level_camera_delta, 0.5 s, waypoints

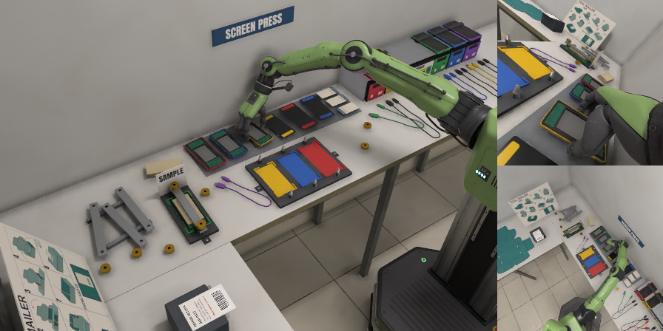R 13 1101 1291, 4 100 -4, -74 0 -67, 59, tips 15 11 124, 24 84 126, 6 84 125, -10 41 57. Base. Camera 1128, 0 70 71, 100 1 0

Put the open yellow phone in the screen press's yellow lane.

R501444499500500500485t501514499i499493500m500493499r500502498 B500500500
